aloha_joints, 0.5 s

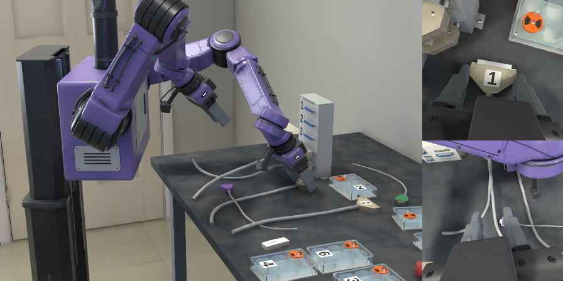R joints 150 14 74 134 75 61 -100, 331 66 202, 57 30 -77, 46 -89 0, 34. L joints 107 17 58 97 49 83 -93, 560 74 18, 45 21 -87, 43 -90 0, 69. Torso joints 662. Base. Camera 367 -1638 690, -3 95 -31, 100 3 -1
[1.869, 0.294, 1.019, 1.696, 0.857, 1.449, -1.627, 0.74, 2.610, 0.251, 1.292, 2.339, 1.301, 1.070, -1.738, 0.36, 0.662, 0.000, 0.000, 0.000]

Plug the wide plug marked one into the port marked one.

[1.900, 0.273, 1.004, 1.715, 0.817, 1.473, -1.592, 0.63, 2.610, 0.252, 1.292, 2.340, 1.301, 1.070, -1.737, 0.36, 0.662, 0.000, 0.000, 0.000]
